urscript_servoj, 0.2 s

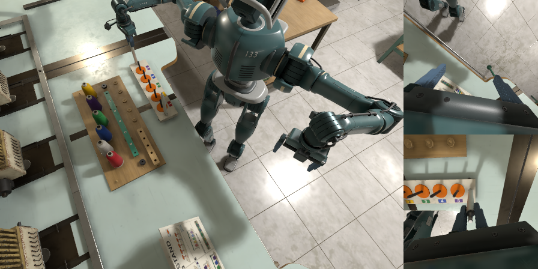R joints 102 135 -99 108 -98 93 -11, 105 -613 183, 0 0 -100, -27 -96 0, 17. L joints 122 75 -95 111 108 -111 40, 362 359 386, 0 0 -100, 0 100 0, 110. Torso joints 474. Base. Camera 759 238 1068, -40 -23 -89, -54 84 3
servoj([1.7880, 2.3632, -1.7290, 1.8824, -1.7177, 1.6196, -0.1949]) # right
rq_move(216) # right
servoj([2.1288, 1.3025, -1.6539, 1.9455, 1.8888, -1.9349, 0.6961]) # left
rq_move(0) # left
set_torso([0.474])
set_base([0.000, 0.000, 0.0000])

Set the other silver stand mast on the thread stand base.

servoj([1.8209, 2.3669, -1.7333, 1.8815, -1.7386, 1.6372, 0.3108]) # right
rq_move(255) # right
servoj([2.1288, 1.3005, -1.6540, 1.9454, 1.8892, -1.9346, 0.6978]) # left
set_base([0.000, 0.000, 0.0001])
